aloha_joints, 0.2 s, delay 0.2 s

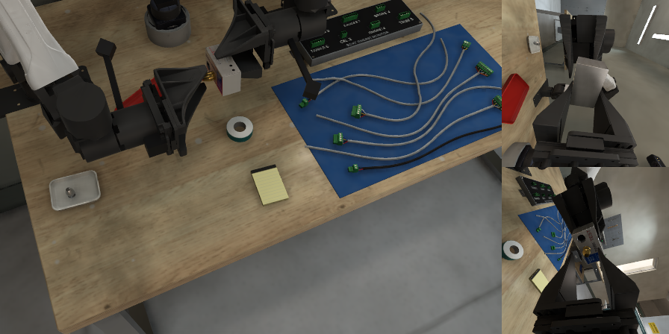R joints 14 7 132 -42 14 91, 338 -48 1015, 0 100 -3, 11 3 99, 42. L joints 30 -6 148 -54 29 -92, 331 -5 1021, -2 -100 2, -7 2 100, 40. Camera 777 -190 1540, -44 25 -86, 42 91 4
[0.529, -0.101, 2.575, -0.942, 0.514, -1.606, 0.53, 0.249, 0.123, 2.298, -0.742, 0.246, 1.580, 0.56]

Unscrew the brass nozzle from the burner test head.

[0.530, -0.001, 2.613, -1.076, 0.514, -2.045, 0.40, 0.272, 0.163, 2.354, -0.851, 0.263, 2.048, 0.56]
